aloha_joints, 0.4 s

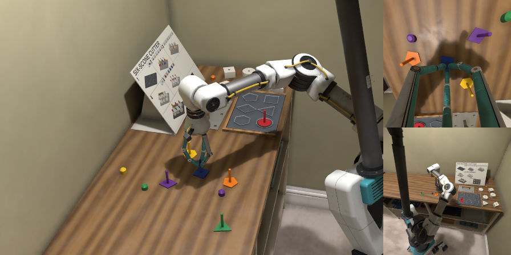R joints 136 -9 -90 77 116 -92 85, 579 234 49, 0 0 -100, 100 2 0, 5, tips 0 -9 200, 8 4 200, -8 4 200. Torso joints 123. Base. Camera -401 912 1074, 67 -45 -59, -60 -80 -7
[2.373, -0.149, -1.565, 1.346, 2.025, -1.612, 1.481, 0.03, 0.000, -0.009, 0.200, 0.008, 0.004, 0.200, -0.008, 0.004, 0.200, 0.123, 0.000, 0.000, 0.000]

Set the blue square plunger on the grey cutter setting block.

[2.389, -0.139, -1.547, 1.335, 2.037, -1.639, 1.466, 0.00, 0.000, -0.005, 0.198, 0.002, 0.001, 0.197, -0.002, 0.001, 0.197, 0.123, 0.000, 0.000, 0.000]
